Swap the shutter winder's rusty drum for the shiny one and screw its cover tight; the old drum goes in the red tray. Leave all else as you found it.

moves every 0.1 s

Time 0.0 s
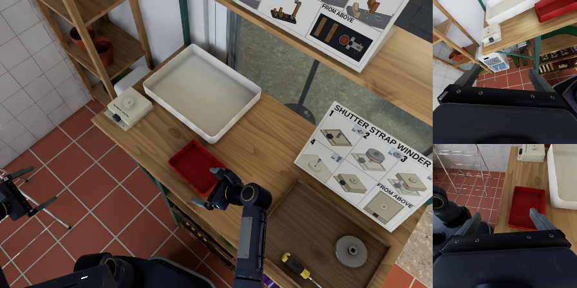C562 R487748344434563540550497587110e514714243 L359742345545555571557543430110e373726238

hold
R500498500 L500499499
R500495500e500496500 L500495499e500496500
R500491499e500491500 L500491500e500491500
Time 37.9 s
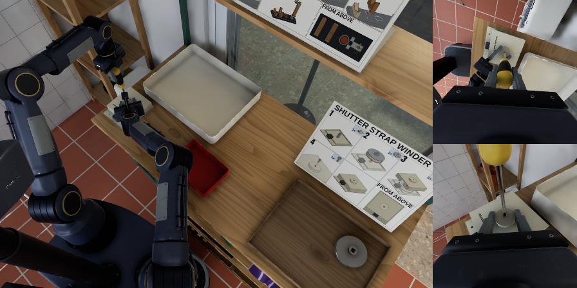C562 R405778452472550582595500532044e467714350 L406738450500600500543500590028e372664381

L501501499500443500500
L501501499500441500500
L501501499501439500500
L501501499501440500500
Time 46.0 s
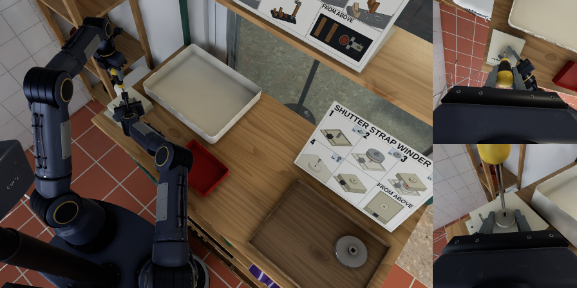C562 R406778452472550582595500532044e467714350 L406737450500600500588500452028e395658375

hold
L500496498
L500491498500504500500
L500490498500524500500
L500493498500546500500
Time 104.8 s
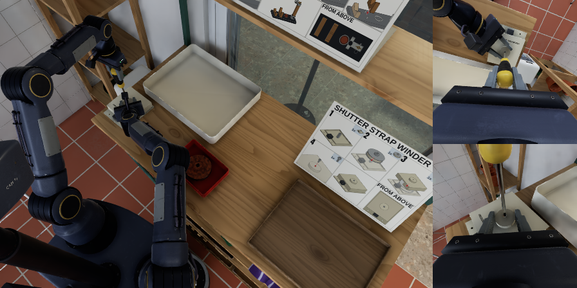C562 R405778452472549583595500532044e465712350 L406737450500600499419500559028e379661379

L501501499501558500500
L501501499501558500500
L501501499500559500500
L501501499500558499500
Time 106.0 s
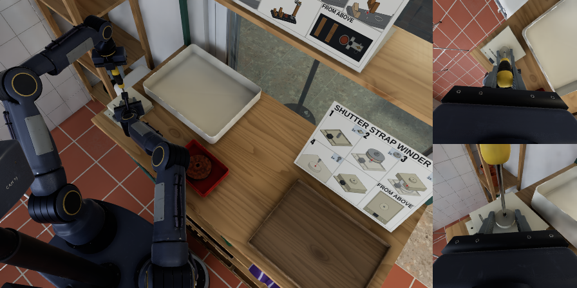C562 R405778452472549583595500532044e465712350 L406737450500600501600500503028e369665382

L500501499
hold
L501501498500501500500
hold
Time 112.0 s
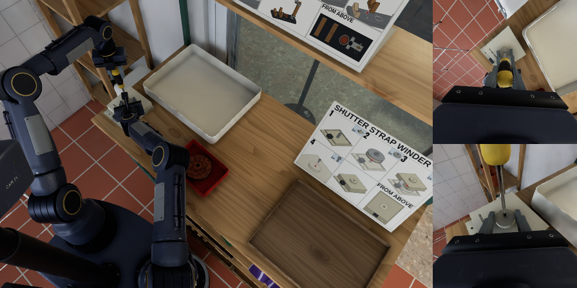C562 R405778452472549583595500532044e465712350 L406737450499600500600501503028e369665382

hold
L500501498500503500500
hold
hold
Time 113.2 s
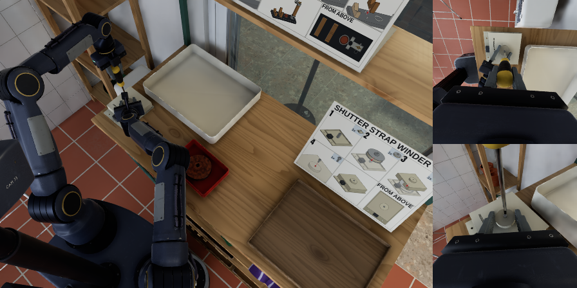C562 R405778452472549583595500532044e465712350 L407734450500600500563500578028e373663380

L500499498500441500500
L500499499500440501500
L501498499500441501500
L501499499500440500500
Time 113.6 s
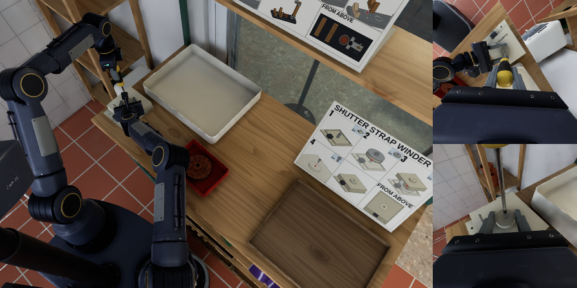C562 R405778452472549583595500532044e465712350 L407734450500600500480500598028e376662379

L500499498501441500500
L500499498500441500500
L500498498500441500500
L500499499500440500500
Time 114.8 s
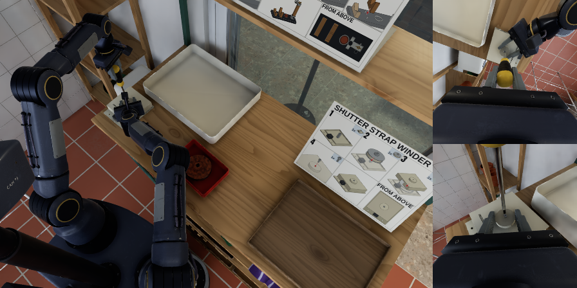C562 R405778452472549583595500532044e465712350 L407735450500600500468500405028e388658376

L500499499500465500500
L500498499500487500500
hold
hold
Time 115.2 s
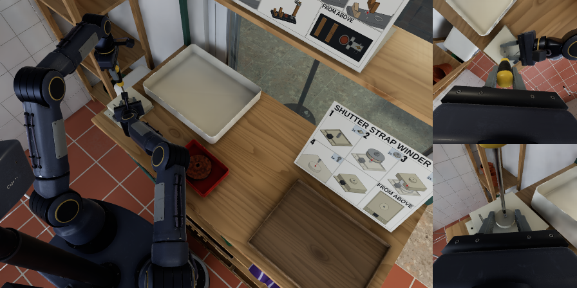C562 R405778452472549583595500532044e465712350 L406734450500600500499500400028e390658375

L500502499
L501506499e498503504
L501507499
L500506498500503500500
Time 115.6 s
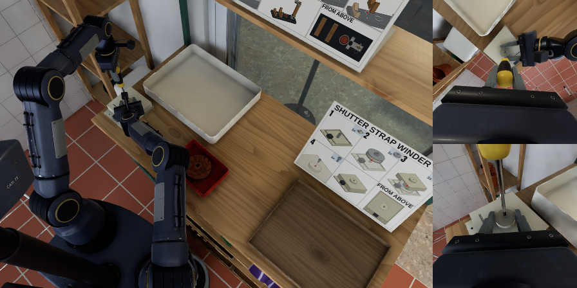C562 R405778452472549583595500532044e465712350 L407737450500600500498500400028e389658376

L500503498500524500500
L500501498500546500500
L500501499500557500500
L500501499500559500500
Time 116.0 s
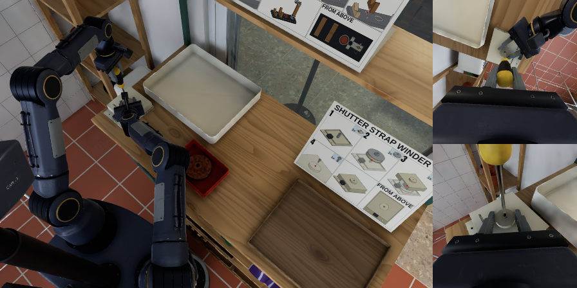C562 R405778452472549583595500532044e465712350 L407737450500600500447500415028e386659377

L500501499500561500500
L500501499501561500500
L500501499501560500500
L500501499500561500500
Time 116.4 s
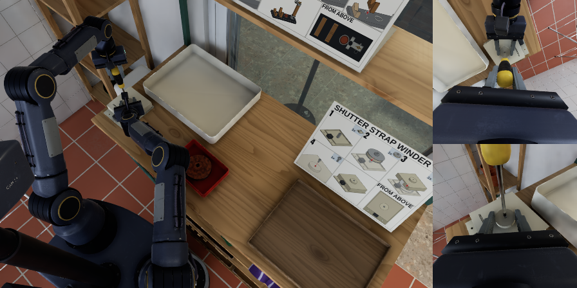C562 R405778452472549583595500532044e465712350 L406737450500600500401500487028e382660378

L500501499500560500500
L500501499501559500500
L500501499501560499500
L501501499500561500500
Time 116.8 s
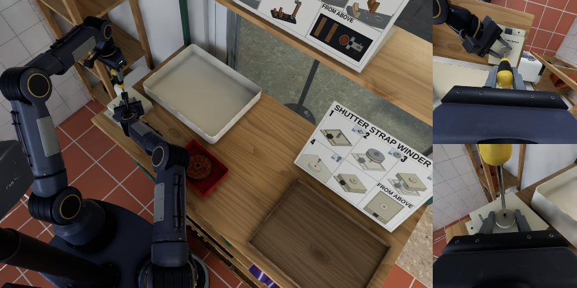C562 R405778452472549583595500532044e465712350 L406737450500600500418500558028e378661379

L501501499500561500500
L501501499500560499500
L500501498500560499500
L501501498500560499500
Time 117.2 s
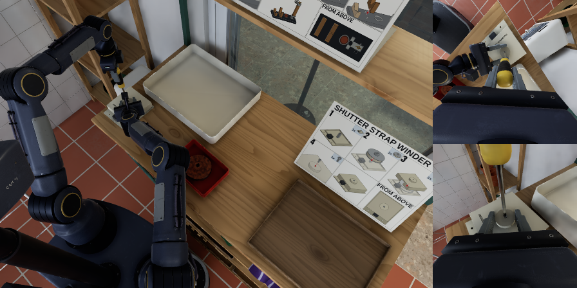C562 R405778452472549583595500532044e465712350 L406737450500600500493500600028e375662380

L501501498500560500500
L501501498500560500500
L501501498500561499500e488508506
L500501498499560499500
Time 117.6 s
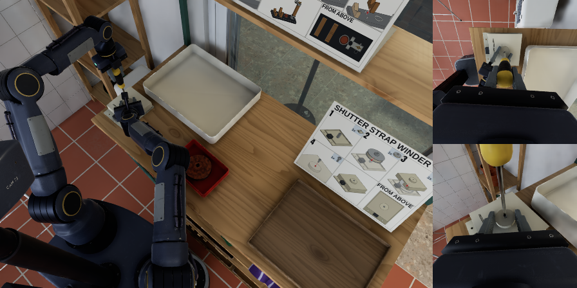C562 R405778452472549583595500532044e465712350 L406737450499600501579500562028e371664381

L500501498499561500500
L501501498500556500500
L500501498500535500500
L500501498499514500500
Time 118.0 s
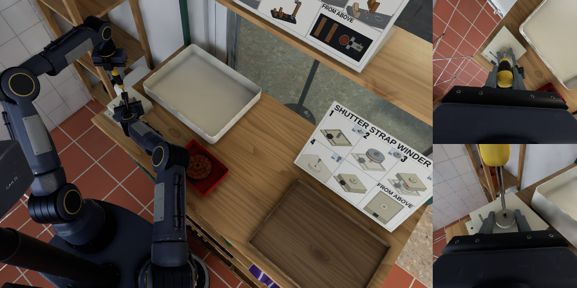C562 R405778452472549583595500532044e465712350 L406737450500600501600500495028e368666382

hold
hold
L500495498
L500491498500496500500
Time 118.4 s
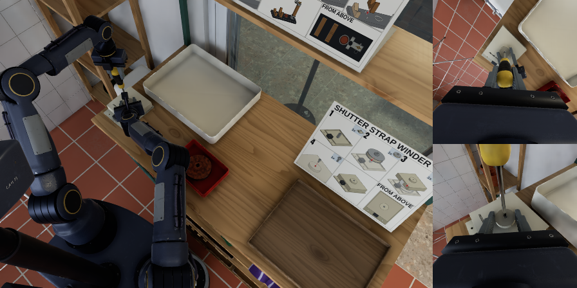C562 R405778452472549583595500532044e465712350 L406737450500600500600500490028e368666383

L500490498500476500500
L501494498500454500500
L501496499500443500500
L500498499500441500500
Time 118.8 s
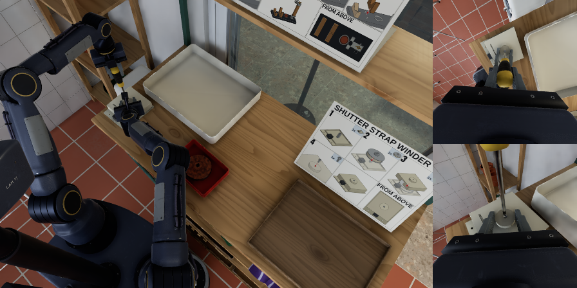C562 R405778452472549583595500532044e465712350 L406735450500600500594500534028e370664381

L500499499501441500500
L501499498501440500500
L501499498500441500500
L501499499500441500500
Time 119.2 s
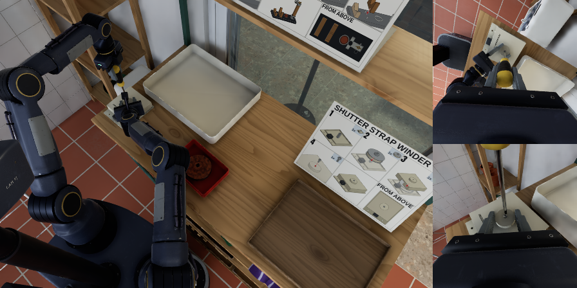C562 R405778452472549583595500532044e465712350 L406735450500600500523500597028e374662380

L500498499500441500500
L500498498500441500500
L500498498500441500500
L501499498500441500500
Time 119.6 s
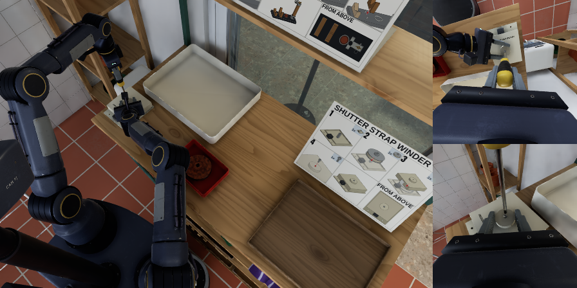C562 R405778452472549583595500532044e465712350 L407735450500600500450500587028e377660378

L500499499500441500500e506500500
L500499499500440500500
L500499499500441500500
L501498499500439500500
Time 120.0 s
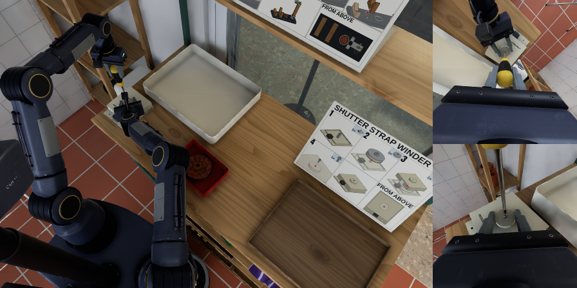C562 R405778452472549583595500532044e465712350 L406735450500600500400500507028e381659378

L501499498500440500500
L500499498501442500500
L500499498500441500500
L500498499500440500500
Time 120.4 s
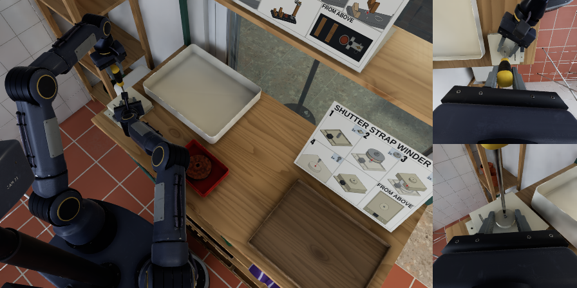C562 R405778452472549583595500532044e465712350 L406735450500600500431500427028e385658376

L501499499500441500500
L500499498500446500500
L500499498500465501500
hold
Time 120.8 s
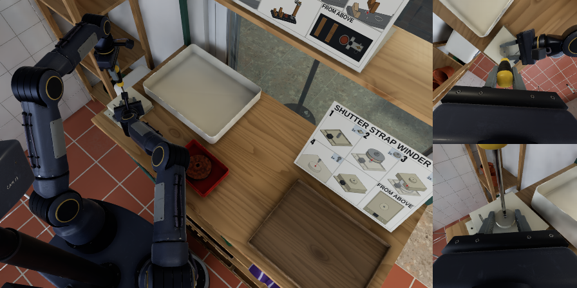C562 R405778452472549583595500532044e465712350 L406735450500600500497500400028e389658376

L501499499501498500500
hold
L500498498500500500500
hold
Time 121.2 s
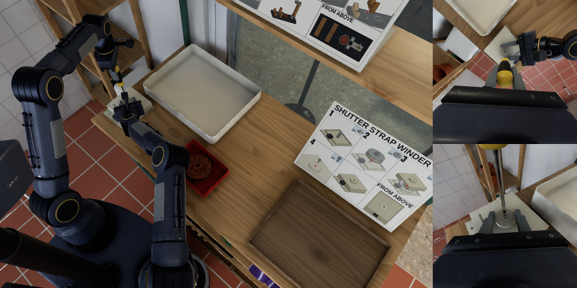C562 R405778452472549583595500532044e465712350 L406735450500600500499500400028e389658375

hold
L501502499
L501505500
L500507499
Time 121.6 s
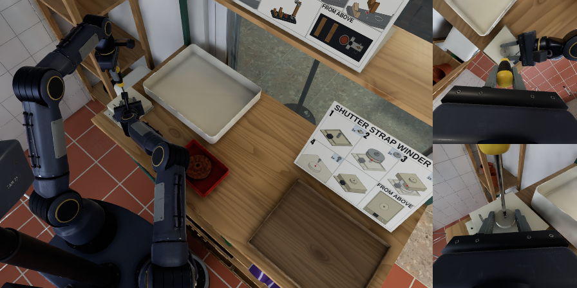C562 R405778452472549583595500532044e465712350 L407736450500600500499500400028e389658376

L500506499500504500500
L500503498500524500500
L500501498500546500500
L500501498500558500500
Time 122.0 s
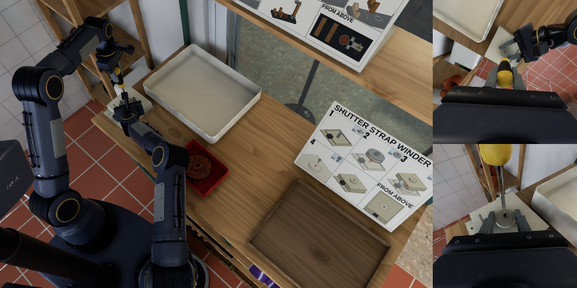C562 R405778452472549583595500532044e465712350 L407737450500600500466500406028e387659377

L500501499500559500500
L500501499500560500500
L500501499500561500500
L500501499501559499500
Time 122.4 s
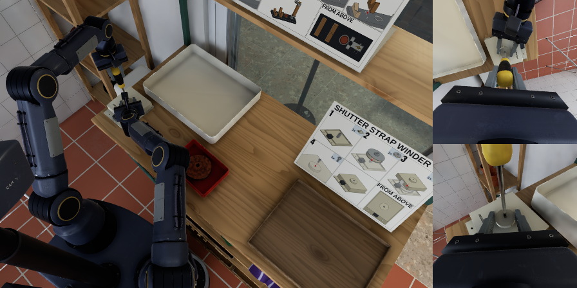C562 R405778452472549583595500532044e465712350 L407737450500600500411499455028e383660378

L500501499501561499500
L500501499501561500500
L500501499501560500500
L500501499500559500500
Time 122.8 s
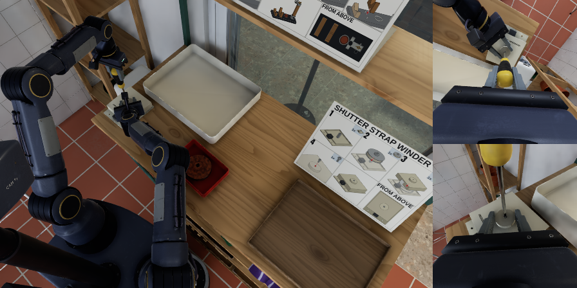C562 R405778452472549583595500532044e465712350 L406738450500600500413500549028e379661379

L500501499500561500500e487506505
L501501499500560500500
L500501499500561499500
L500501499500560499500
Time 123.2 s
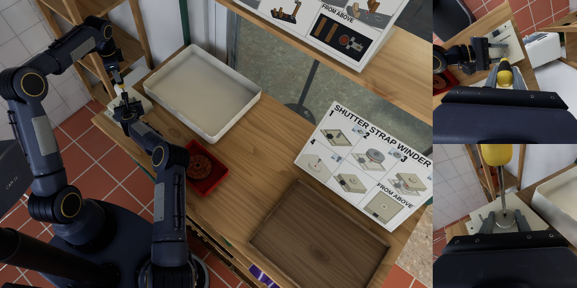C562 R405778452472549583595500532044e465712350 L406738450499600500472500596028e375663380

L501501498500560499500
L501501498500560500500
L501501498500561499500
L500501498500559499500
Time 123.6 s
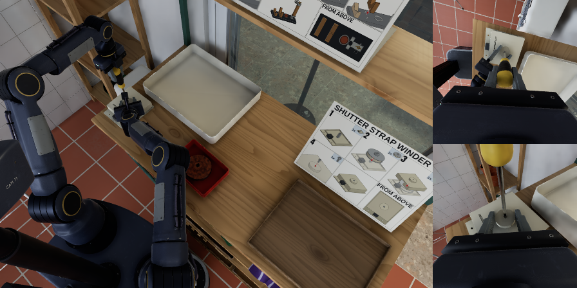C562 R405778452472549583595500532044e465712350 L406738450499600500564500577028e371664382

L501501498500560499500
L501501498500561500500
L501501499500557500500
L500501499500536500500
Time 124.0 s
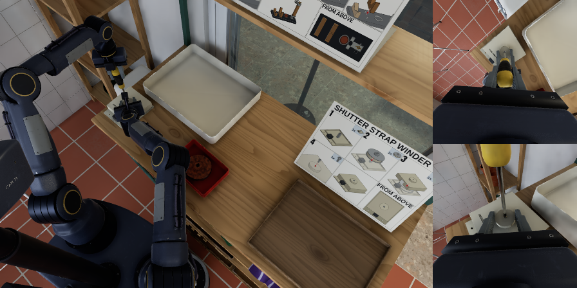C562 R405778452472549583595500532044e465712350 L407738450499600501599501512028e368666383

L500501499500514499500
hold
hold
L501495498500500500500
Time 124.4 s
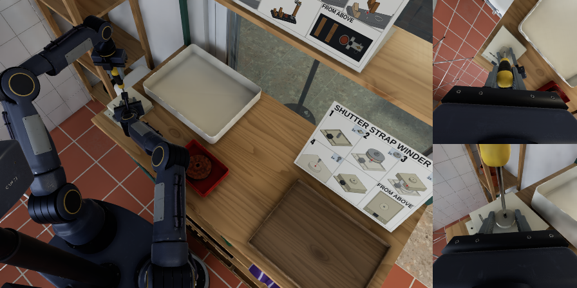C562 R405778452472549583595500532044e465712350 L406738450500600500600500490028e368667383

L501491498500496500500
L500490498500476500500
L500494499500454500500
L501496499500443500500
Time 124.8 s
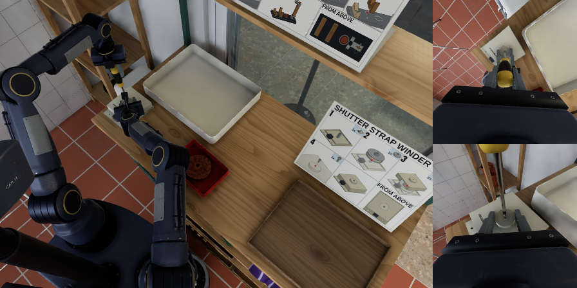C562 R405778452472549583595500532044e465712350 L406735450500600500597500524028e369665382

L500498499500441500500
L500499499500441500500
L501499498500441500500e506498499
L501499498500441501500
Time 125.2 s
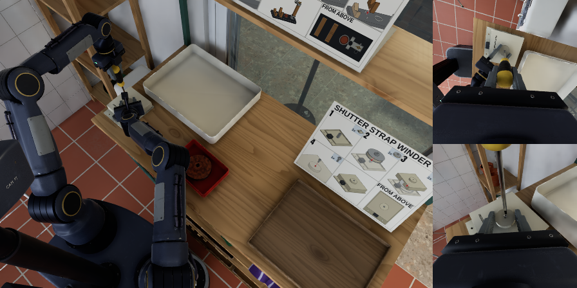C562 R405778452472549583595500532044e465712350 L407735450500600500545500590028e372663381

L500499498500440501500
L500498499500441500500
L500498499501441500500
L501499499501440500500
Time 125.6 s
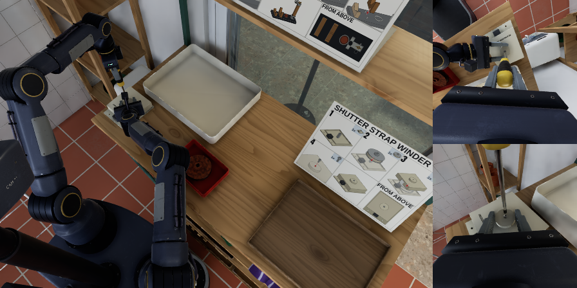C562 R405778452472549583595500532044e465712350 L406735450500600500460500591028e376661379

L501499498500441500500
L500498498500441500500
L500498499500440500500
L500499499500440500500
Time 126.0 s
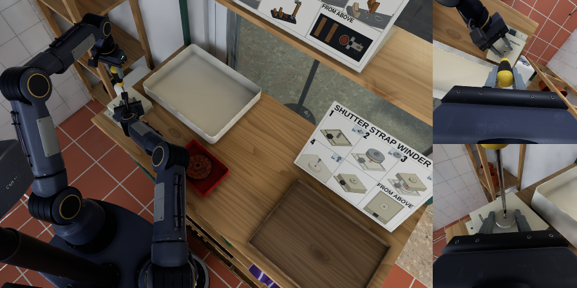C562 R405778452472549583595500532044e465712350 L406735450500600500408500538028e380660378

L500499499500441500500
L501499498500440500500
L501499498500442500500
L500499498500441500500
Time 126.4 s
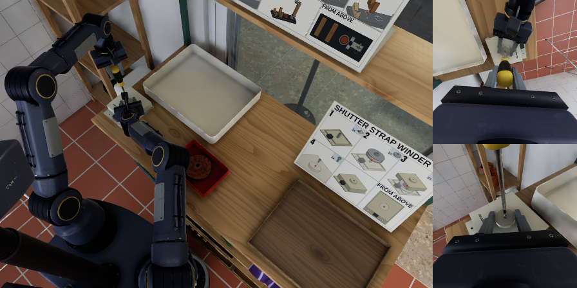C562 R405778452472549583595500532044e465712350 L407735450500600500417500444028e384659377

L500499499501441500500e507499499
L501499499501440500500
L500499498500445500500
L500498498500466500500
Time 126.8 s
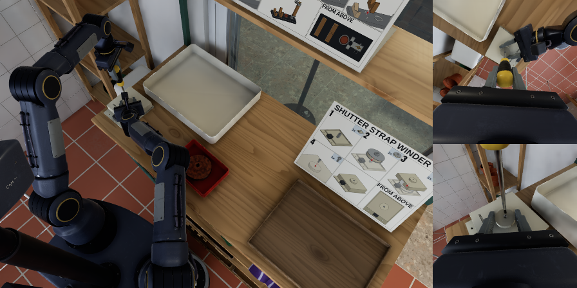C562 R405778452472549583595500532044e465712350 L407735450500600500487500401028e387658376

L500498499500486500500
hold
hold
L500502498
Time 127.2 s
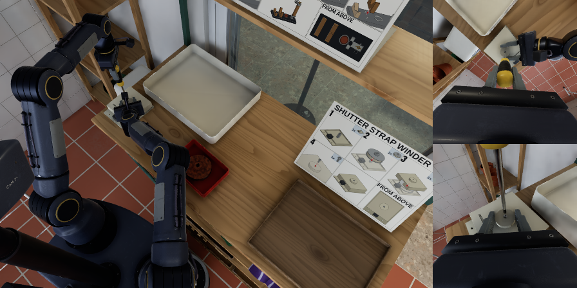C562 R405778452472549583595500532044e465712350 L407735450500600500499500400028e388658376

L500506498
L500507498
L500506498500504500500
L500503498500524500500
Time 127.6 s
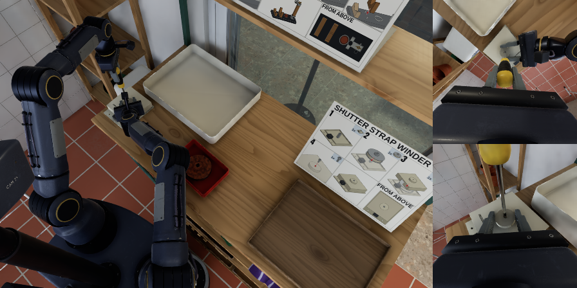C562 R405778452472549583595500532044e465712350 L406738450500600500497500400028e388658376

L500501498500546500500
L500501498500557500500
L500501499500560500500
L500501499500561500500
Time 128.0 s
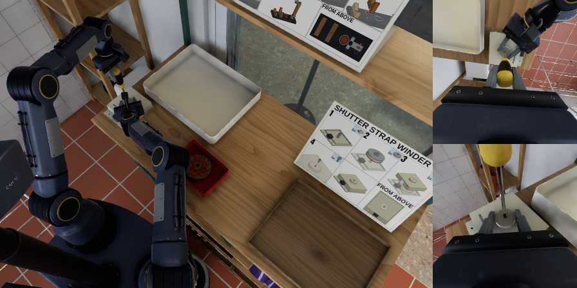C562 R405778452472549583595500532044e465712350 L406738450500600500430500428028e384659377

L500501499500561500500
L500501498501561500500
L500501499501561500500
L500501499500560500500
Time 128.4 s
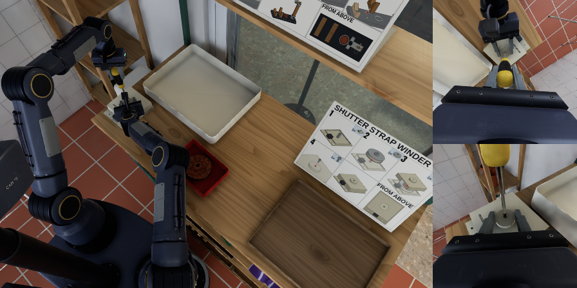C562 R405778452472549583595500532044e465712350 L406738450500600500400500508028e380660378

L500501499500561500500
L501501499501559500500
L501501499501560500500
L501501499500560500500
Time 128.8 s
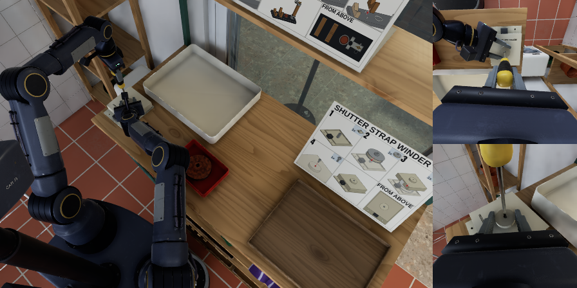C562 R405778452472549583595500532044e465712350 L406738450499600500442500581028e377661380

L500501499500561499500
L500501499500561499500e487507505
L501501498500560499500
L501501498500559500500
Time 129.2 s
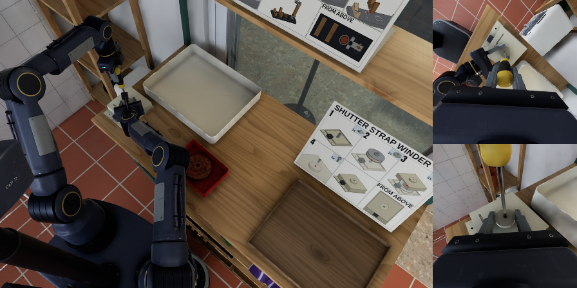C562 R405778452472549583595500532044e465712350 L406738450500600500524500597028e372664381

L501501498500561500500
L500501498500560499500
L500501498500560499500
L501501499500560500500
